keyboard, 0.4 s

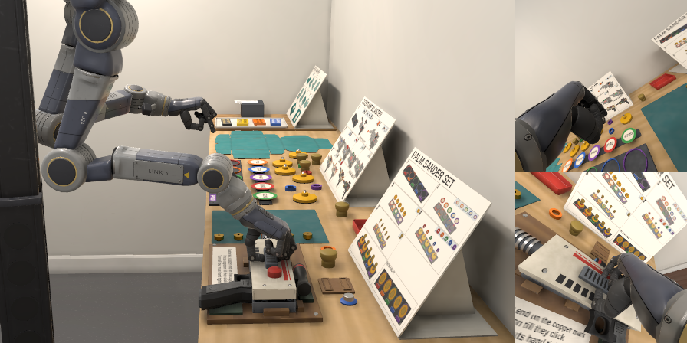R 35 566 1286, 1 100 0, 100 -1 4, 11, tips 17 28 107, 18 65 108, 6 44 69, -10 40 61, -21 40 55. L -128 394 1843, 64 76 4, -76 64 -4, 0, tips 21 -44 80, 17 -48 124, 6 -44 74, -10 -40 66, -22 -39 59. Base. Camera 614, 0 27 96, 100 -1 0

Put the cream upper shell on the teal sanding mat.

R> r15 x11 middle 0 0 -4 ring 0 1 -4 little 0 0 -1
